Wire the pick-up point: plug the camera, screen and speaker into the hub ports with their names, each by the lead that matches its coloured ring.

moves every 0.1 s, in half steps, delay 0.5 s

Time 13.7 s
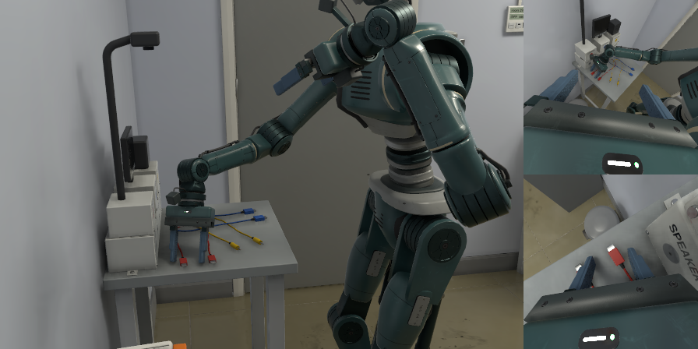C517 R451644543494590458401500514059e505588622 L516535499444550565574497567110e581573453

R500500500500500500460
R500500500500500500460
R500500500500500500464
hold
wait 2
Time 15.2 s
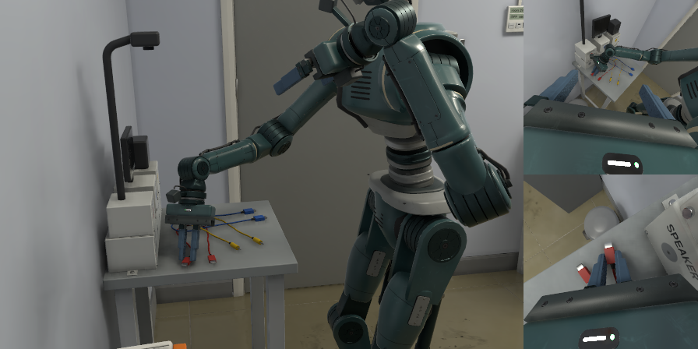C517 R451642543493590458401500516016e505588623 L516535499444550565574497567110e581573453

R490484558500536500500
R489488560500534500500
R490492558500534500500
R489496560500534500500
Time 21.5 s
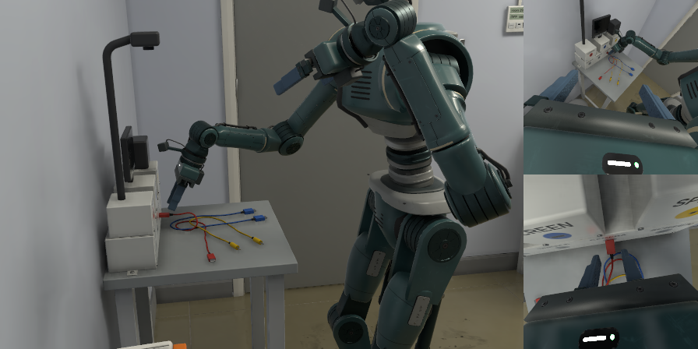C517 R434629598456589490476499597037e514595651 L516535499444550565574497567110e581573453

R517500506501464498500
R517498506500464500500
R519500507500462500500
R519500507500462500500
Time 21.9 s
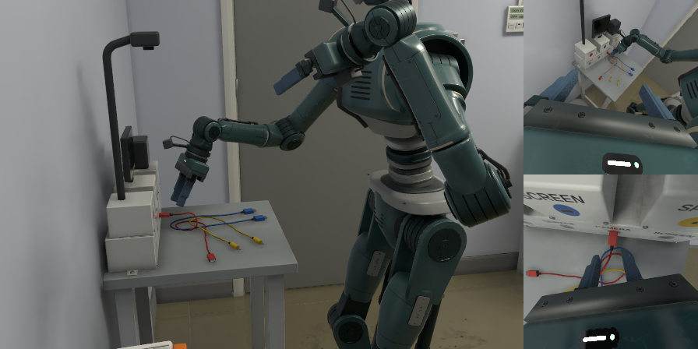C517 R438628600461589478450500586037e516593659 L516535499444550565574497567110e581573453

R518500509500462500500
R518500509500462500500
R519498507500464500500
R519500507500464500500
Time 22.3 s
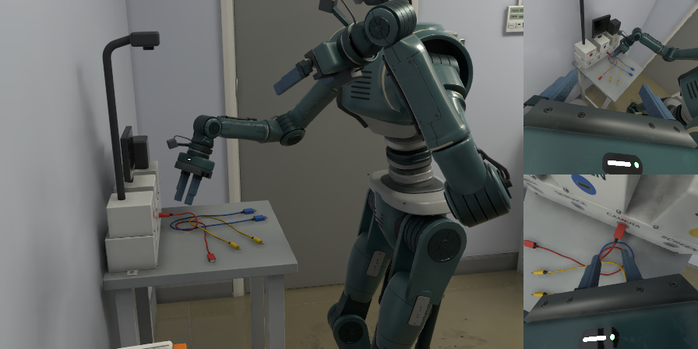C517 R442628601469589468428500569037e517591665 L516535499444550565574497567110e581573453

R519500507500462500500
R519500507500462500500
R520500509502462501500
R520500509502462501500
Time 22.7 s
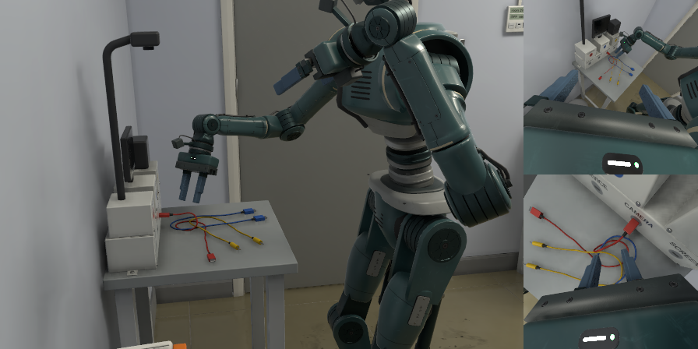C517 R446628603480589460411500546037e517588669 L516535499444550565574497567110e581573453

R521500507501462498500
R521500507501464498500
R520500509500464500500
R519500511500462500500
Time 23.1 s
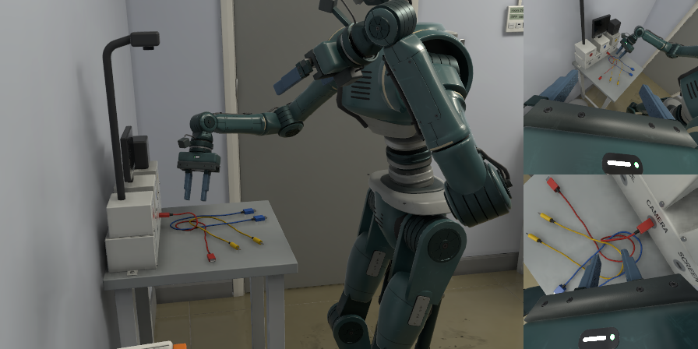C517 R450628604492589456402500519037e516586672 L516535499444550565574497567110e581573453

R519500511500462500500
R520500509500462500500
R520500509502464501500
R520500509502464501500
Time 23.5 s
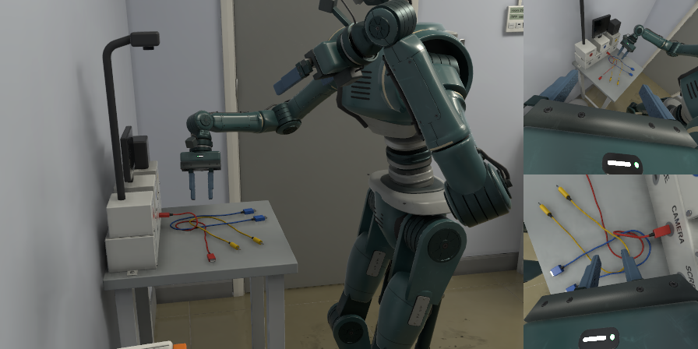C517 R455628606505590456400501490037e514584672 L516535499444550565574497567110e581573453

R519500511500462500500
R519500511500462500500
R519500511500464500500
R520502509500464500500
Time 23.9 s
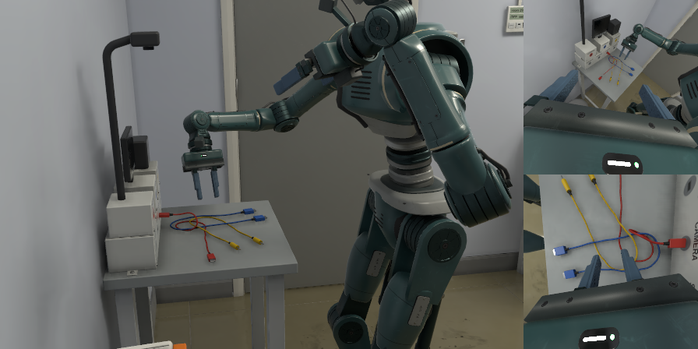C517 R459628609518590459407501462037e513582672 L516535499444550565574497567110e581573453

R520502509500462500500
R517502511499462502500
R517502511501462503500
R517502512502464501500
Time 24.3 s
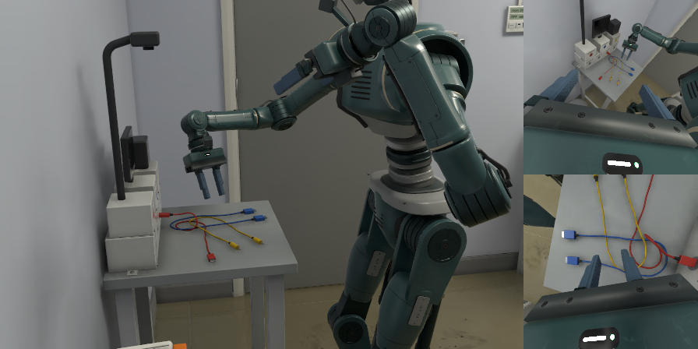C517 R463627611528590466422500438037e511581672 L516535499444550565574497567110e581573453

R519504511500464500500
R517504511500464500500
R517504512502462501500e491486501
R517502512500462500500e487478506
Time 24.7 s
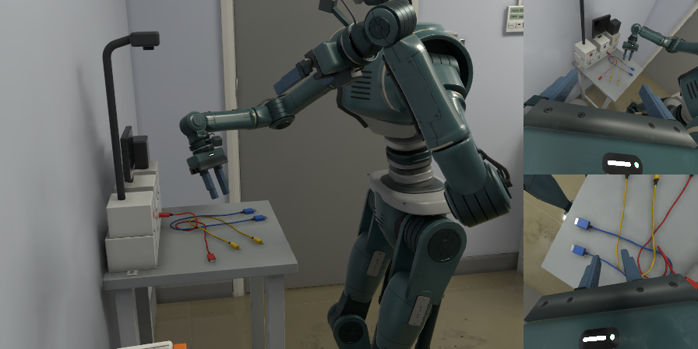C517 R467628614536590475443500418037e509580671 L516535499444550565574497567110e581573453

R517504512500462500500e490482505
R516504510500462500500e490482505
R516504510499464502500e489480507
R517504511499464502500
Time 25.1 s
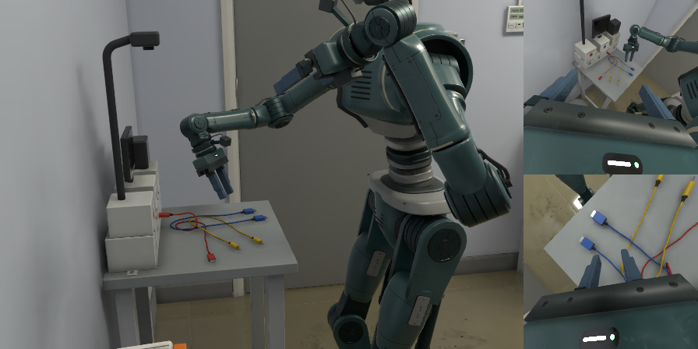C517 R471629616541590486468500405037e508579671 L516535499444550565574497567110e581573453

R517506512500462500500e495488502
R517510512500462500500e492482504
R519518513500464500500e496488505
R522524514500466500500
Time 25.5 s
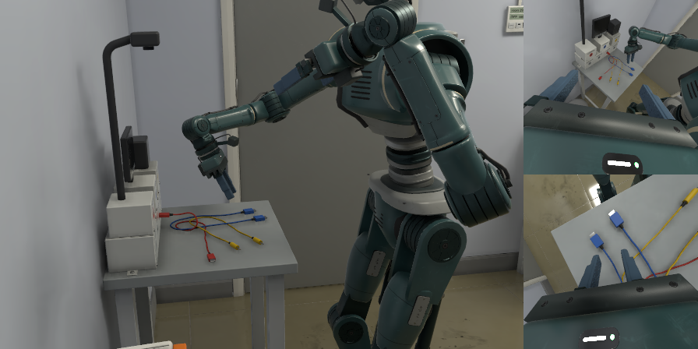C517 R475629619543590498497500400037e506574671 L516535499444550565574497567110e581573453

R523528513500474500500
R520532509500486500500
R511524506500494500500
hold
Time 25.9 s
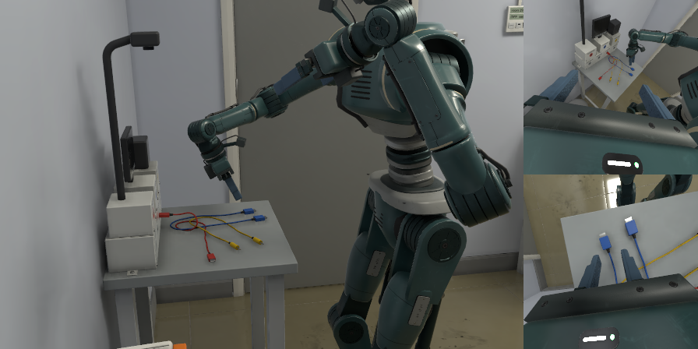C517 R479631622542590511525500403037e504571673 L516535499443550565574497567110e581573453

R502502501
hold
R500500500
hold
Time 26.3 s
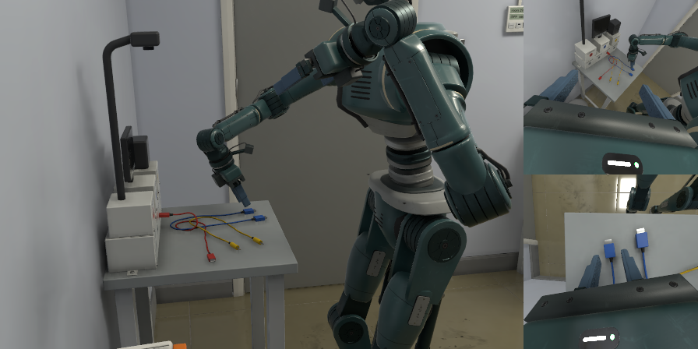C517 R483637624540590517541500409037e505572674 L516535499444550565574497567110e581573453

hold
R498502499499502502500
R497506501499508502500
R499510504501510503500
R499512504501512503500
R499512502500508500500
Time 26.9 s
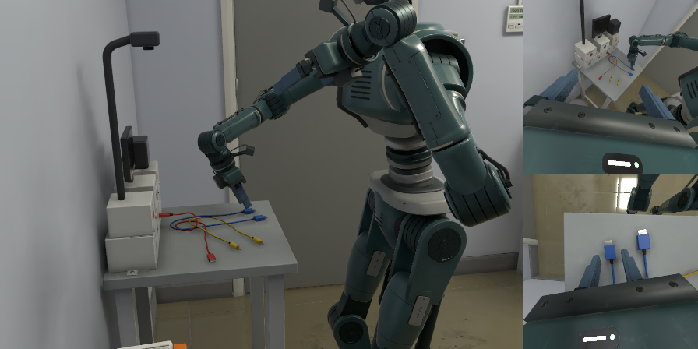C517 R483638624540590517541499409037e506572674 L516535499443550565574497567110e581573453

R502510501500504500500
R504510499
R506510502
R504510501
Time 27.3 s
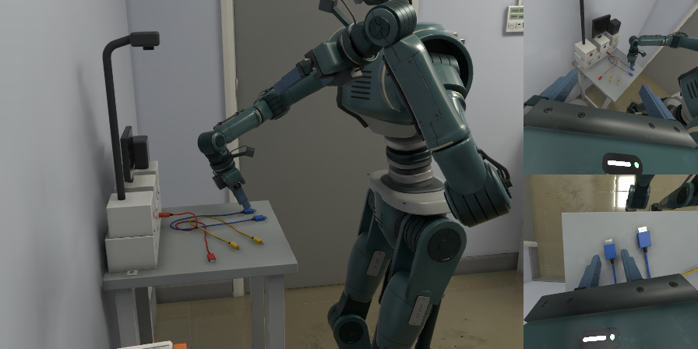C517 R483639625539591516537500407037e506573674 L516535499444550565574497567110e581573453

R504510501
R504510501
R506510502
R506510502
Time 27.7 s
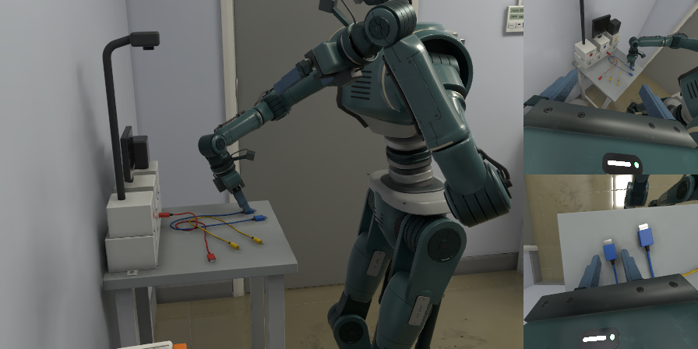C517 R483642625539591514533500406037e507574675 L516535499444550565574497567110e581573453

R500500500
hold
R500500500
hold
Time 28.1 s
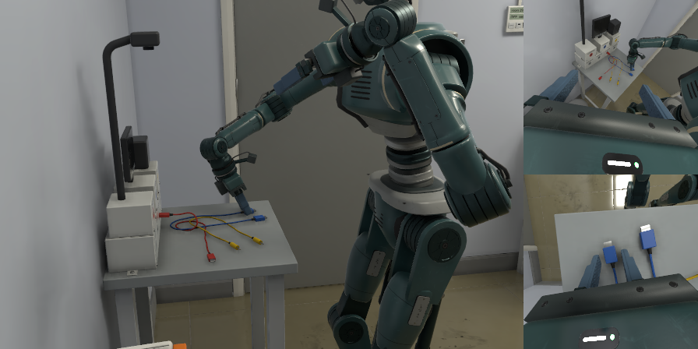C517 R484644625539591514533500406037e508574675 L516535499444550565574497567110e581573453

hold
hold
R500500500500500500463
hold
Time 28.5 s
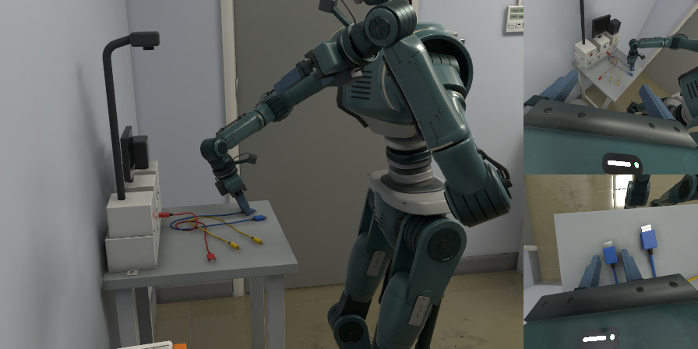C517 R485644625539591514533501406037e508574675 L516535499444550565574497567110e581573453

hold
hold
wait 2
R500492500500506500500
R500484500498512499500
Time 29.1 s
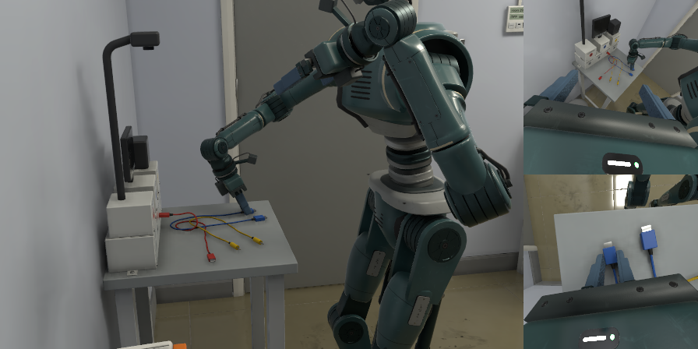C517 R485644625539591514533501406021e508574675 L516535499443550565574497567110e581573453

R498472499498522499500
R496464499500530500500
R494468498500534500500
R491474497498538499500
R489482496499538497500
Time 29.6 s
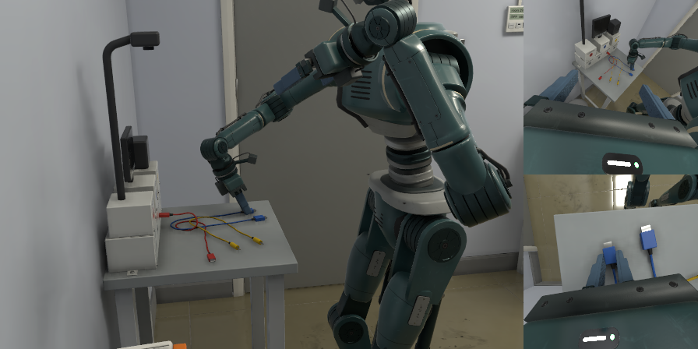C517 R485644625539591514531501405020e508574675 L516535499444550565574497567110e581573453

R486488497501538498500
R482492498500538500500
R482492498500538500500
R482492498500538500500
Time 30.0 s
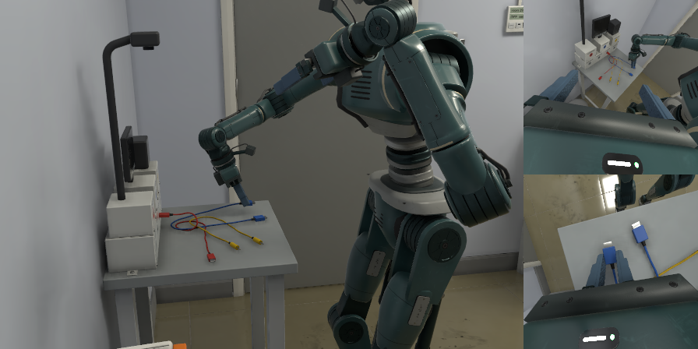C517 R484637625541591505511500401020e509572679 L516535499444550565574497567110e581573453

R482490498500536500500
R484492498500536500500
R482492498500538500500
R482492498500538500500
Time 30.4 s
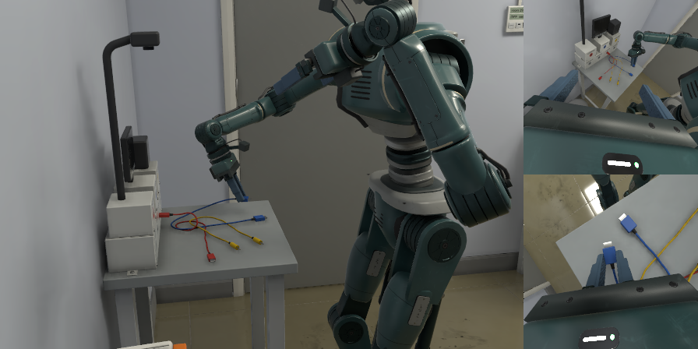C517 R481634624541591492482500402020e511571681 L516535499444550565574497567110e581573453

R480492497500538500500
R482494498500536500500
R479494499500536500500
R479494499500538500500
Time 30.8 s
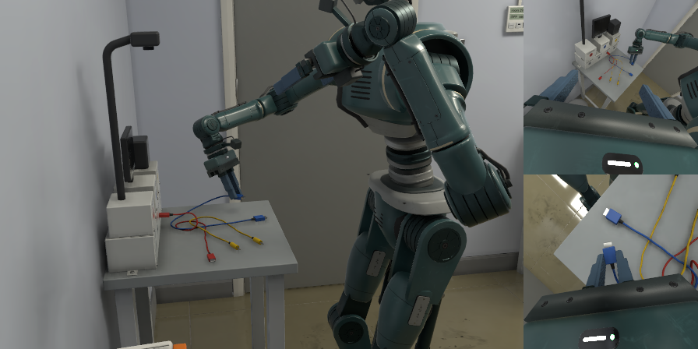C517 R477632624537591481455500411020e513571683 L516535499444550565574497567110e581573453

R480496497500538500500
R480496497500536500500
R479498499500536500500
R477498500499538502500
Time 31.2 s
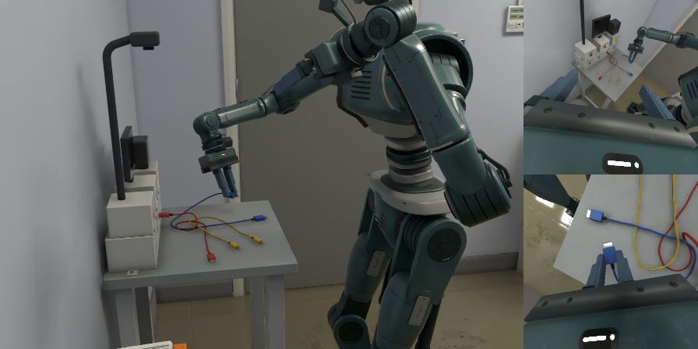C517 R473631623531591471431500427020e515571685 L516535499444550565574497567110e581573453

R477498500500538500500e507492511
R479498499498538499500
R479500499498538499500
R477500500500538500500
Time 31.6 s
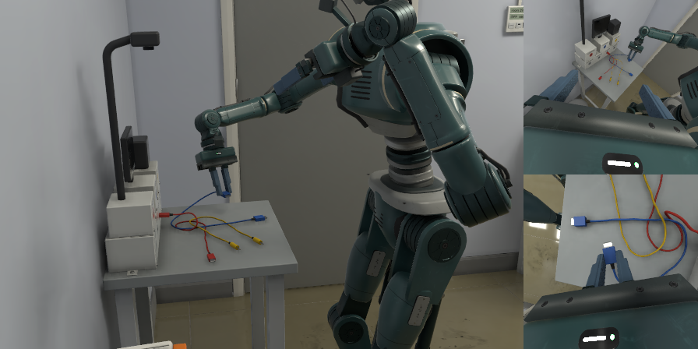C517 R468630622521591464414501450020e516570687 L516535499444550565574497567110e581573453

R477500500500536500500
R477500500500536500500
R478500501500538500500
R478500501500538500500
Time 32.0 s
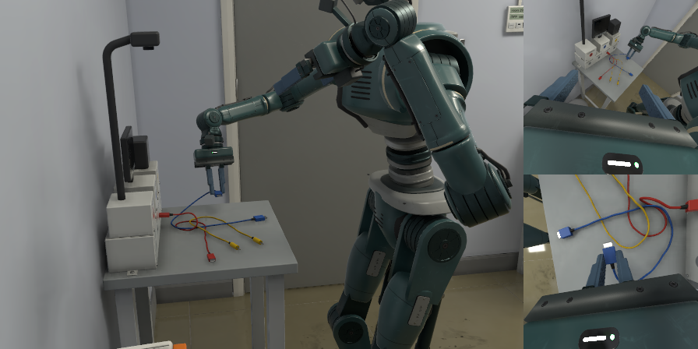C517 R463629622510591459403500476020e518569689 L516535499444550565574497567110e581573453

R478502501500538500500
R478502501500538500500
R478502501500536500500
R478502501500536500500
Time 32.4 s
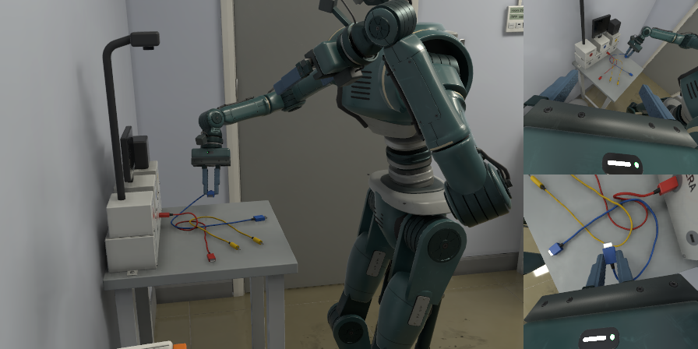C517 R458630622498591458400500505020e519570690 L516535499444550565574497567110e581573453

R480502501500538500500
R480504501500538500500
R480504503500538500500
R480504503500538500500
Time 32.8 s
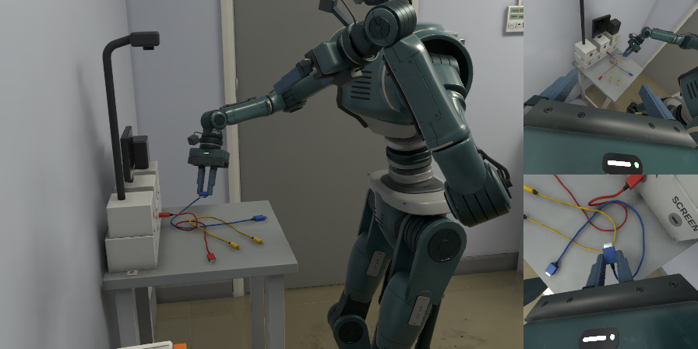C517 R454630622486591461406500533020e520570690 L516535499444550565574497567110e581573453

R480504501500538500500
R480506501500538500500
R480506503500538500500
R482506504500536500500
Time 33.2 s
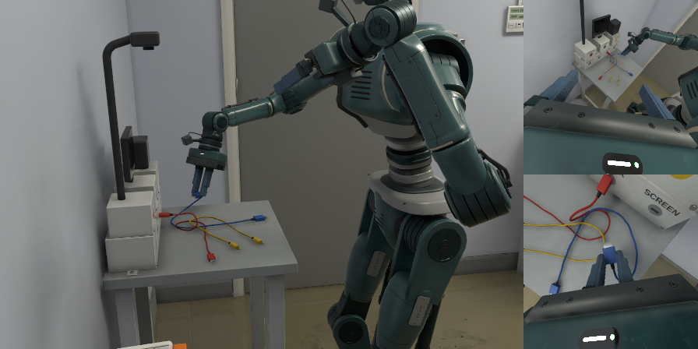C517 R449630623476591466419500558020e520572689 L516535499444550565574497567110e581573453

R482506504498536499500
R478508503498538499500
R476508502500538500500
R470508500500532500500
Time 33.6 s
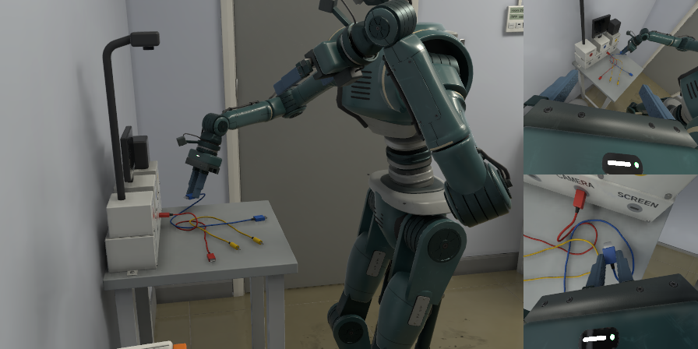C517 R444631623467591475439500579020e519575686 L516535499444550565574497567110e581573453

R467508499500526500500
R467506497500516500500
R472506496500508500500
R484502498
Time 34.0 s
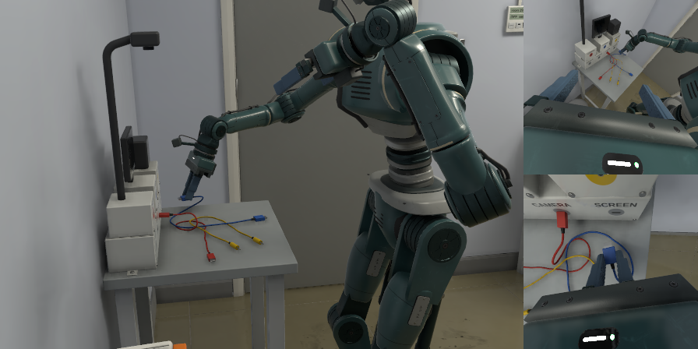C517 R440633624462591484464501593020e518578682 L516535499443550565574497567110e581573453

hold
hold
hold
hold
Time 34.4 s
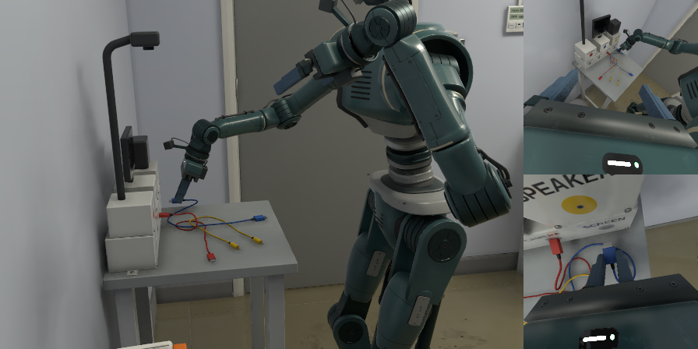C517 R433635623459591492483501599020e514581675 L516535499443550565574497567110e581573453

R497502501501500498500
R493502502
R489502500503502499500
R490502498503502499500
R490500498
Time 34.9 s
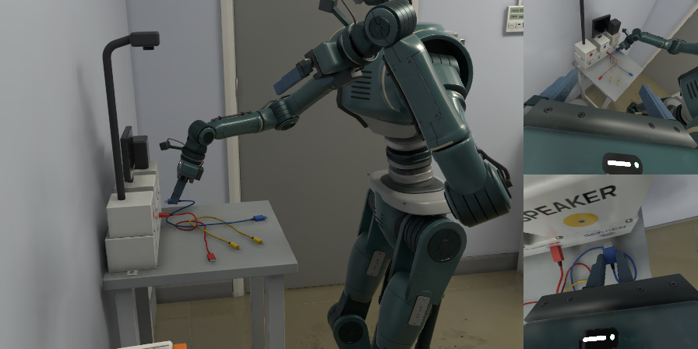C517 R431635623459591493484500599020e513581674 L516535499444550565574497567110e581573453

R490500498
R488500498
R488500498
R488500498
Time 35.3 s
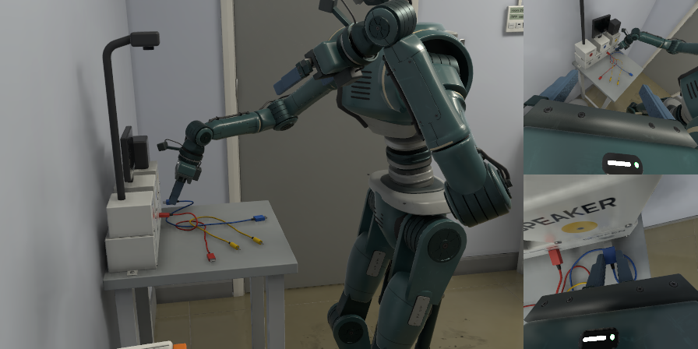C517 R429635623460592494485499599020e512581672 L516535499444550565574497567110e581573453

R484500498
R482500498
R480500497
R476502496
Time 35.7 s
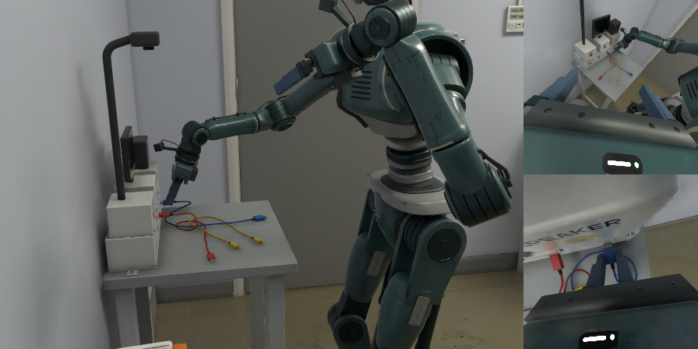C517 R427635623461592495485499599020e510581670 L516535499443550565574497567110e581573453

R476502496
R474500497
R470500495
R496502501499500502500
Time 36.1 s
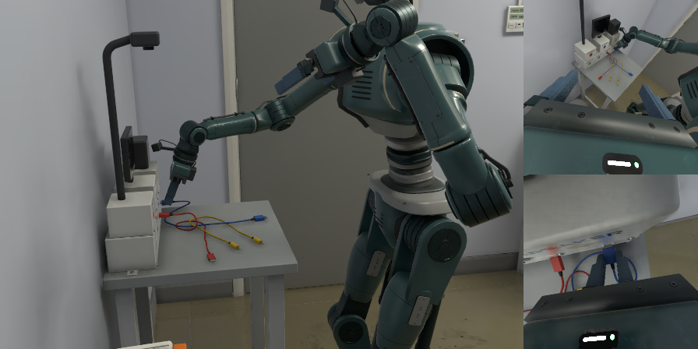C517 R426635623462592495485499599020e509581669 L516535500443550565574497567110e581573453

hold
R496502499499500504500
hold
hold
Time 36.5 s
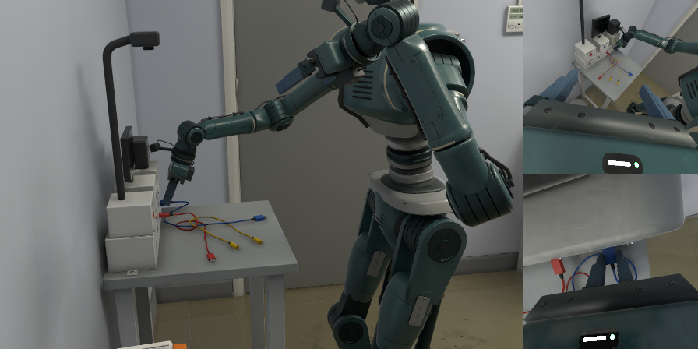C517 R425636623463593495485499599020e508580667 L517534500443550565574497567110e581573453

hold
R498498499499500504500
R502498501
hold
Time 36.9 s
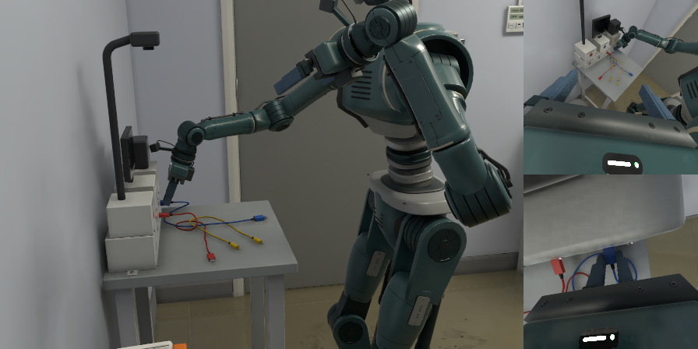C517 R425636623462592495485499599020e508581668 L516535499443550565574497567110e581573453

hold
R502498501499500502517
hold
hold
hold
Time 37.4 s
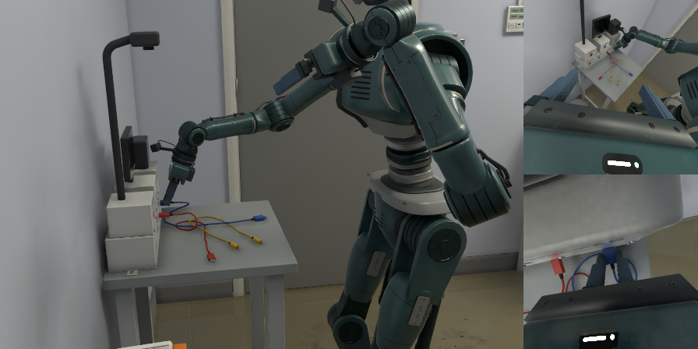C517 R425636623461592495485499599020e509581669 L515535499444550565574497567110e581573453

hold
hold
hold
hold
R503500499
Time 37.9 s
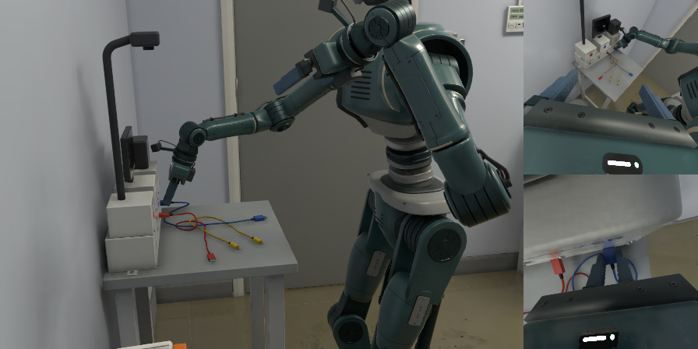C517 R425636623460592494485500599020e509581669 L516535499444550565574497567110e581573453

R508488501
R513476500500498500491
R522468493500490500500
R531468484501480498500
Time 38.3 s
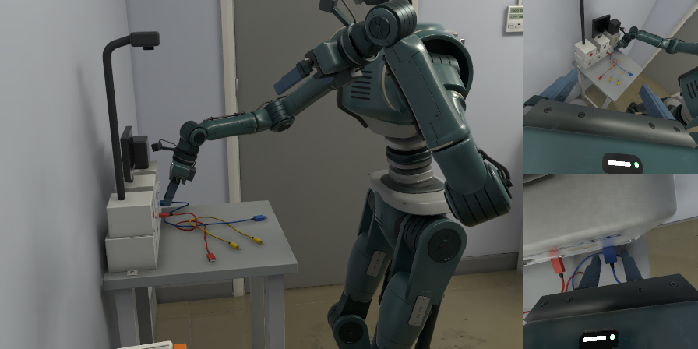C517 R426635623460592494485500599037e509581669 L516535499443550565574497567110e581573453

R533480474501472498500
R529494468502466501500
R526500465500464500500
R528500463500464500500
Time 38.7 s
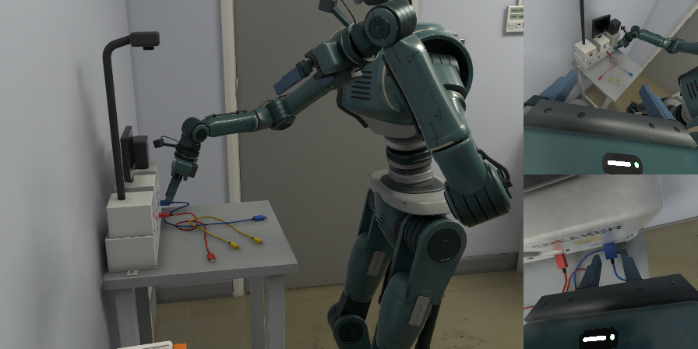C517 R428632622460592494483500599031e510580671 L516535499444550565574497567110e581573453

R528500463500466500500
R527500465500466500500
R527498465500464500500
R529498466500464500500
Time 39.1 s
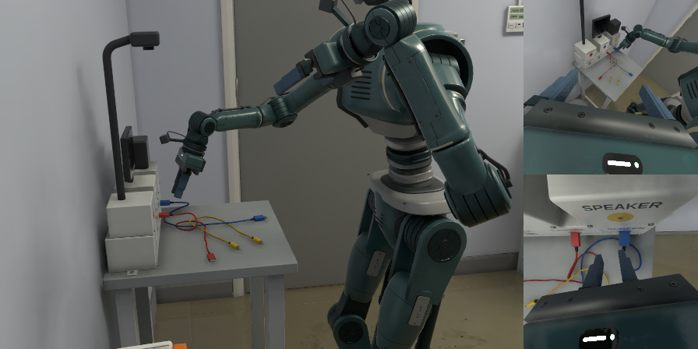C517 R435628617463592486462499592028e511579675 L516535499444550565574497567110e581573453

R530500464500464500500
R530500464500464500500
R530500464500464500500
R530500464500464500500
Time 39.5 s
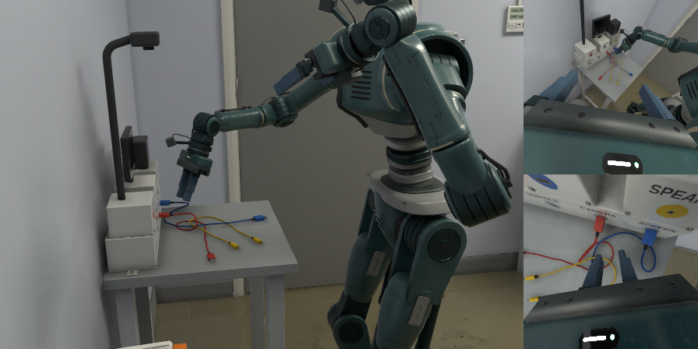C517 R441628609468592476439499579028e512579675 L516535499444550565574497567110e581573453

R530500464500464500500
R530500464500466500500
R530502464501466498500
R531502467501464498500
